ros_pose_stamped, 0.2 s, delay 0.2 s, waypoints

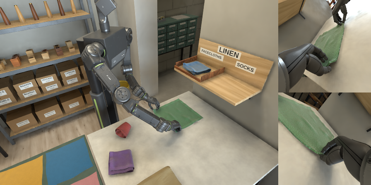R 590 -150 12, 15 18 -97, 43 87 23, 0, tips 14 36 102, 18 49 105, 3 48 104, -10 45 102, -24 46 92. L 390 -8 21, 24 3 -97, -96 -12 -24, 21, tips 13 -23 104, 18 -56 105, 4 -56 105, -11 -56 102, -23 -57 92. Base. Camera 756 -932 907, -38 72 -58, 90 42 -8
right_pose: {position: {x: 0.5897, y: -0.1504, z: 0.0117}, orientation: {x: 0.229, y: 0.967, z: 0.105, w: 0.050}}
right_gripper: {position: 0.0000}
right_thumb: {thumb_x: 0.0140, thumb_y: 0.0361, thumb_z: 0.1022}
right_index: {index_x: 0.0177, index_y: 0.0488, index_z: 0.1046}
right_middle: {middle_x: 0.0033, middle_y: 0.0484, middle_z: 0.1042}
right_ring: {ring_x: -0.0104, ring_y: 0.0446, ring_z: 0.1023}
right_little: {little_x: -0.0236, little_y: 0.0465, little_z: 0.0921}
left_pose: {position: {x: 0.3900, y: -0.0078, z: 0.0214}, orientation: {x: -0.743, y: 0.658, z: -0.079, w: 0.091}}
left_gripper: {position: 0.0208}
left_thumb: {thumb_x: 0.0127, thumb_y: -0.0226, thumb_z: 0.1043}
left_index: {index_x: 0.0177, index_y: -0.0558, index_z: 0.1052}
left_middle: {middle_x: 0.0037, middle_y: -0.0561, middle_z: 0.1050}
left_ring: {ring_x: -0.0106, ring_y: -0.0559, ring_z: 0.1021}
left_little: {little_x: -0.0233, little_y: -0.0568, little_z: 0.0920}
base: {forward: 0.0000, left: 0.0000, turn_left: 0.000}

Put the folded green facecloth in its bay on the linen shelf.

right_pose: {position: {x: 0.5890, y: -0.1509, z: 0.0097}, orientation: {x: 0.229, y: 0.967, z: 0.101, w: 0.049}}
right_thumb: {thumb_x: 0.0139, thumb_y: 0.0439, thumb_z: 0.0991}
right_index: {index_x: 0.0173, index_y: 0.0428, index_z: 0.1025}
right_middle: {middle_x: 0.0035, middle_y: 0.0464, middle_z: 0.1035}
right_ring: {ring_x: -0.0104, ring_y: 0.0454, ring_z: 0.1023}
left_pose: {position: {x: 0.3875, y: -0.0079, z: 0.0220}, orientation: {x: -0.748, y: 0.655, z: -0.067, w: 0.083}}
left_gripper: {position: 0.0374}
left_thumb: {thumb_x: 0.0127, thumb_y: -0.0133, thumb_z: 0.1044}
left_index: {index_x: 0.0178, index_y: -0.0657, index_z: 0.1052}
left_middle: {middle_x: 0.0036, middle_y: -0.0655, middle_z: 0.1051}
left_ring: {ring_x: -0.0106, ring_y: -0.0655, ring_z: 0.1023}
left_little: {little_x: -0.0233, little_y: -0.0677, little_z: 0.0920}
base: {forward: 0.0006, left: 0.0003, turn_left: 0.000}
